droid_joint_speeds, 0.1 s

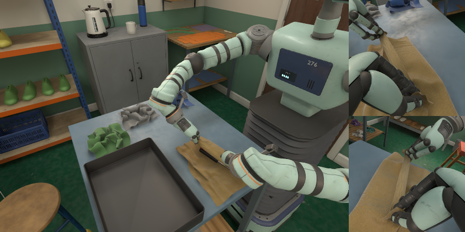R joints 78 35 -59 60 148 -101 -14, 525 -70 72, -46 -1 -89, 3 100 -2, 0, tips 13 25 103, 18 36 103, 3 35 104. L joints 62 35 -38 77 134 -111 12, 483 88 62, -53 0 -85, -18 98 12, 0, tips 13 -24 104, 17 -36 103, 5 -35 104. Torso joints 200. Base. Camera 867 332 576, -41 -68 -60, -85 53 -1

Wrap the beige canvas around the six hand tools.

[-0.05, -0.32, 0.14, -0.60, 0.00, -0.32, 0.17, 1.00, 0.000, 0.000, 0.000, 0.000, 0.000, 0.000, 0.000, 0.000, 0.000, 0.13, -0.18, -0.14, -0.64, 0.32, -0.24, -0.03, 1.00, 0.000, 0.000, 0.000, 0.000, 0.000, 0.000, 0.000, 0.000, 0.000, -0.001, 0.000, 0.000, 0.00]
